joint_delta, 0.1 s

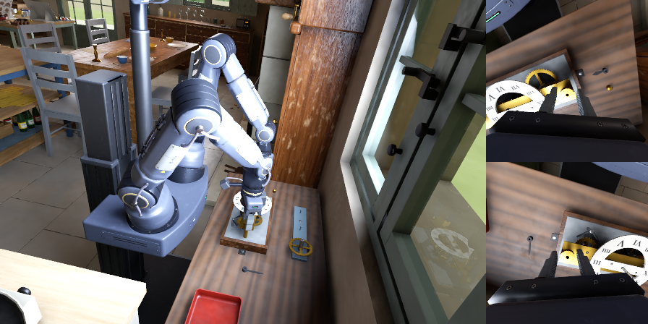R joints -6 31 21 120 -40 48 -142, 360 -91 103, 0 0 -100, -33 94 0, 37. L joints -57 35 -53 123 12 38 153, 358 143 103, 0 0 -100, 45 89 0, 38. Torso joints 465. Base. Camera 404 -833 750, -10 86 -50, 98 18 12

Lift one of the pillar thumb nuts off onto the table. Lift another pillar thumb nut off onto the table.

R454494445497532485731500 L548471566497425497311500 B500500500
